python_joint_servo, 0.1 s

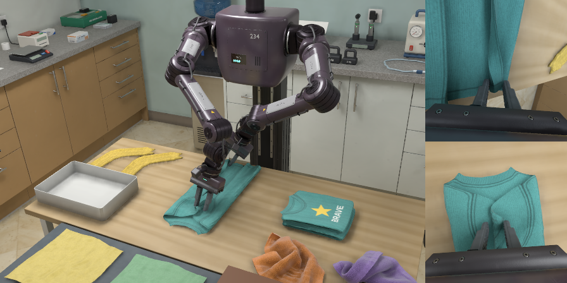R joints 80 -9 -119 53 -65 -11 -19, 563 5 28, 27 -19 -95, -10 -98 17, 28. L joints 74 26 -127 118 -22 -26 -21, 250 -45 24, 0 -50 -86, -1 -86 50, 25. Torso joints 813. Base. Camera 1690 683 985, -77 -42 -47, -46 89 -5
right.servo_j([1.395, -0.153, -2.082, 0.918, -1.140, -0.186, -0.337])
right.gripper.move(0.028)
left.servo_j([1.287, 0.454, -2.211, 2.059, -0.378, -0.457, -0.366])
left.gripper.move(0.025)
torso.move(0.813)
base.move(0.000, 0.000, 0.000)

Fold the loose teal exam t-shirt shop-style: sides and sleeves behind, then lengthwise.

right.servo_j([1.394, -0.166, -2.082, 0.898, -1.151, -0.175, -0.344])
right.gripper.move(0.034)
left.servo_j([1.292, 0.448, -2.204, 2.063, -0.404, -0.461, -0.344])
left.gripper.move(0.028)
